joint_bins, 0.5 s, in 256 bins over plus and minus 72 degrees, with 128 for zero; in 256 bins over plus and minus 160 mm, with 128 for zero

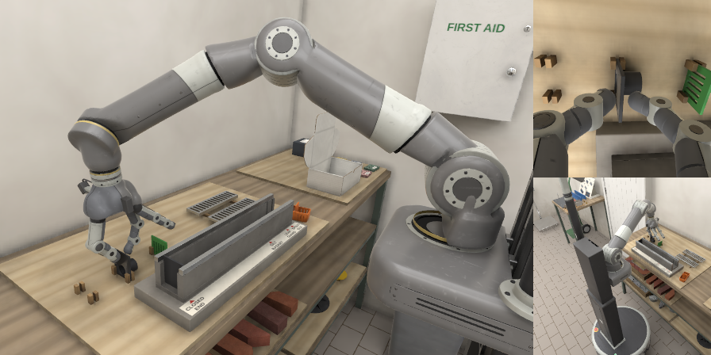R joints -8 57 25 70 -49 73 110, 694 231 87, 0 -10 -100, -4 -99 10, 13, tips 0 -19 176, 30 125 157, 0 17 178, -30 124 157. Torso joints 828. Base. Camera 76 672 542, 46 -82 -35, -86 -51 7

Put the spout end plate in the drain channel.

128 129 128 128 128 127 128 0 128 134 128 128 128 128 128 122 128 128 128 128 128 128 128 128
